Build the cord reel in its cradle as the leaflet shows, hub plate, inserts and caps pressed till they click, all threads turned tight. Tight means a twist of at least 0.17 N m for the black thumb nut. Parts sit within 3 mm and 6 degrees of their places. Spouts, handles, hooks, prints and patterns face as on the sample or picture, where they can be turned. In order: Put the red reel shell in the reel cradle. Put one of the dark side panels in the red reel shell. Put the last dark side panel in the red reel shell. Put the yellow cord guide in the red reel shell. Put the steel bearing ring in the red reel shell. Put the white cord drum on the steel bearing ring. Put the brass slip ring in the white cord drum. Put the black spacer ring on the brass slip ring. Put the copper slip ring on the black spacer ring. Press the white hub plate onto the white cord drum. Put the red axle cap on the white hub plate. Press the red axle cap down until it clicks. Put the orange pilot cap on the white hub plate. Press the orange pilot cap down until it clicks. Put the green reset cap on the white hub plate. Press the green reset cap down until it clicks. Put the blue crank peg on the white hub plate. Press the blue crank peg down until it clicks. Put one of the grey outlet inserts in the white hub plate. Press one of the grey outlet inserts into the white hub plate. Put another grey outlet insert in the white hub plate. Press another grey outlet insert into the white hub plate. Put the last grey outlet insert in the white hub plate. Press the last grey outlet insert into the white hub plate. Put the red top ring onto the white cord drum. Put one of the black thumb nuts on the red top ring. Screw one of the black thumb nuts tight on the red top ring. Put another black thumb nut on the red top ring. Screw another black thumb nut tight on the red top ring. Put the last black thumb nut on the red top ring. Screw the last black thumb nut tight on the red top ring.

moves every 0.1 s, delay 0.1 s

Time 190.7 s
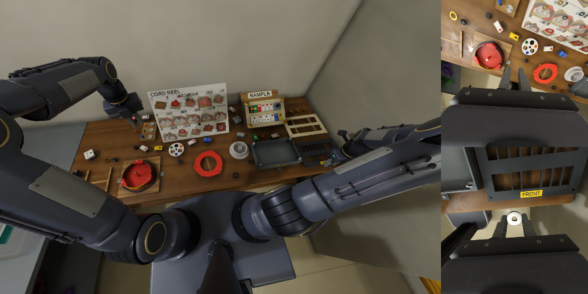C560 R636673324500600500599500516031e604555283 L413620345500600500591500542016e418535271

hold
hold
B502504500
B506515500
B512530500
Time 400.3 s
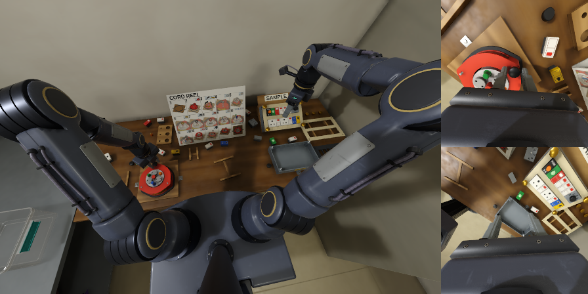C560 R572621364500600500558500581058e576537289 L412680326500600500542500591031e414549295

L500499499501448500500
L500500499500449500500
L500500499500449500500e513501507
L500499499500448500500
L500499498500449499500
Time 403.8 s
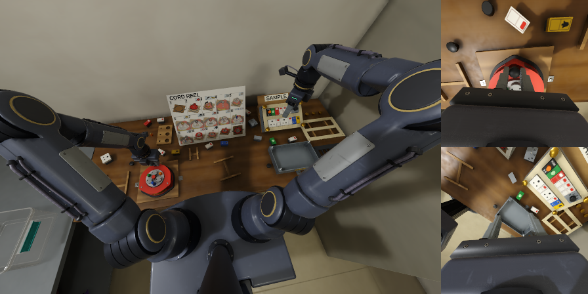C560 R572621364500600500558500581058e576537289 L412680326500600500600500491023e405552291

L500500499500552500500
L500500499500553500500
L500500499500552500500
L500500499500552500500
L500500499500552500500
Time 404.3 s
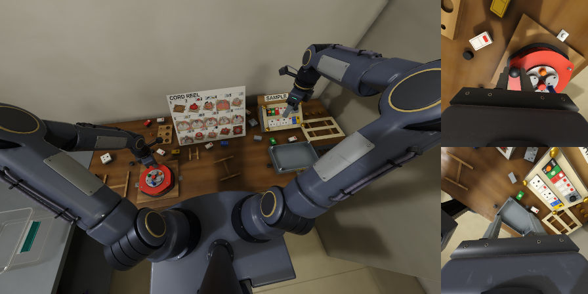C560 R572621364500600500558500581058e576537289 L412680326500600500546500411023e397555287

L500500499500551500500e485509493
L500500499500551500500
L500500499500552500500
L500500499500552500500
L500500499500551500500
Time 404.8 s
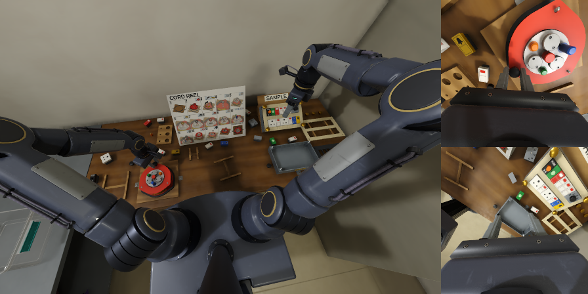C560 R572621364500600500558500581058e576537289 L412680326500600500452500412023e390559283

L500500499500540500500
L500500499500519500500
hold
hold
L500500499500500500510
L500500499500500500508
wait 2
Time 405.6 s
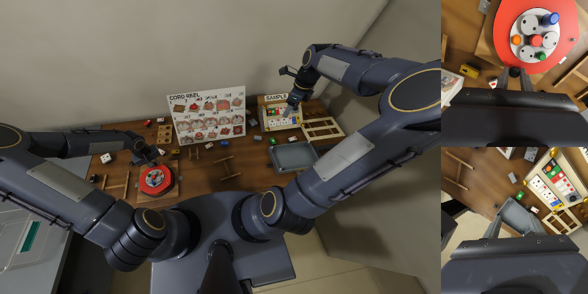C560 R572621364500600500558500581058e576537289 L412680326500600500418500443023e387562282

hold
hold
L500499499501496500500
L500499499501478500500
L500499499500459500500
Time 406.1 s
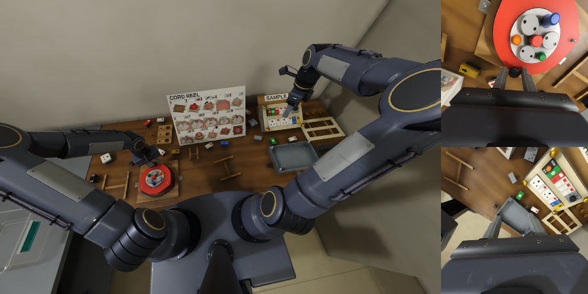C560 R572621364500600500558500581058e576537289 L412681326500600500419500441031e387562282

L501499500500450500500
L501499500500448500500e509495505
L500499499500449500500
L500499499500447500500
L500499499500448500500
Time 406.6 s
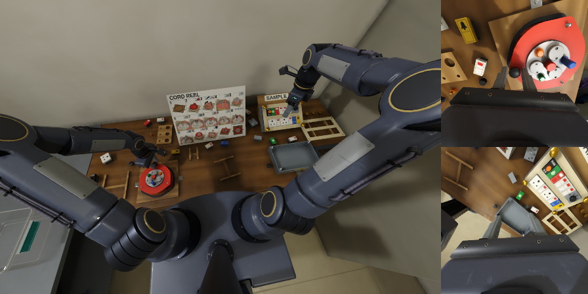C560 R572621364500600500558500581058e576537289 L412680326500600500495500400031e392558284

L500500499500449500500
L500500499500448500500
L500499499501447500500
L500499499501449500500
L500500499500449499500
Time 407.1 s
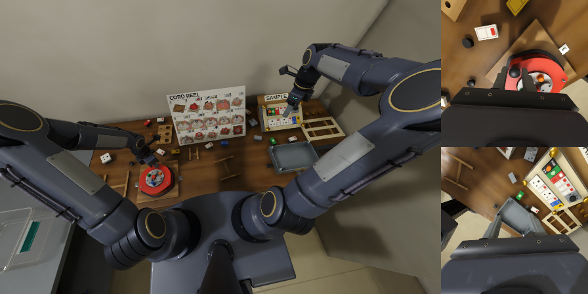C560 R572621364500600500558500581058e576537289 L412680326500600500581500441031e399554288

L500500499500449499500
L500499499500448500500
L501499499500448500500
L501500499500448500500
L500500499500449500500
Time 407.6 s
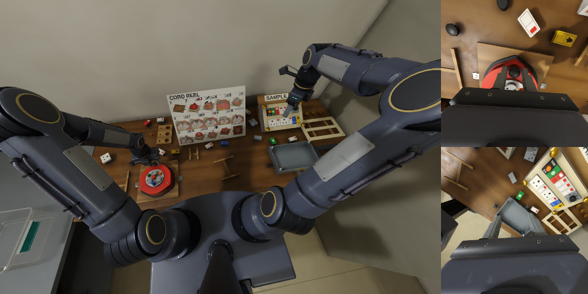C560 R572621364500600500558500581058e576537289 L412680326500600500594500535031e408551292

L500499499500449500500
L500499499500448499500
L500500499500447499500e512499507
L500500499500449500500
L500499499500449500500
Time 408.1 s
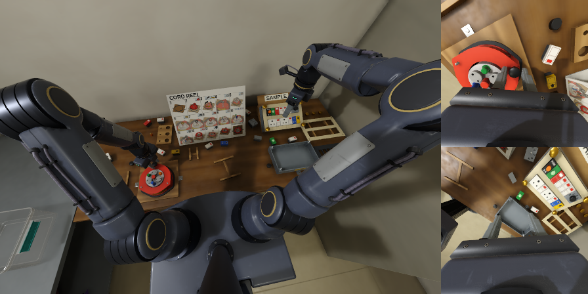C560 R572621364500600500558500581058e576537289 L412680326501600500522500597031e416549296

L500499499500449500500
L500500499500448500500
L500500499500448500500
L500499499500448500500e515501507
L500499499500448500500
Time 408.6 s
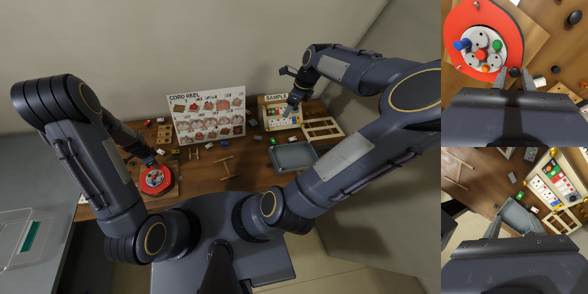C560 R572621364500600500558500581058e576537289 L412681326500600500432500574031e426549300

L500500499500451500500
L500500499500471500500
L500499499500490500500
hold
L500500499500501500480
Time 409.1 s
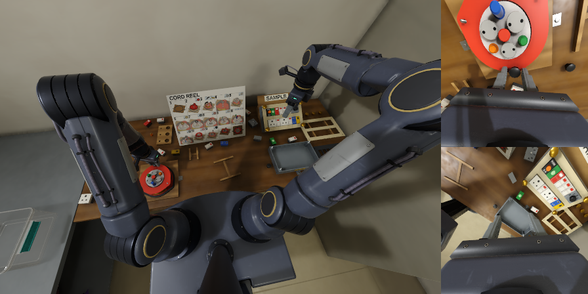C560 R572621364500600500558500581058e576537289 L411681326500600500401500515031e432550302

hold
hold
hold
hold
hold
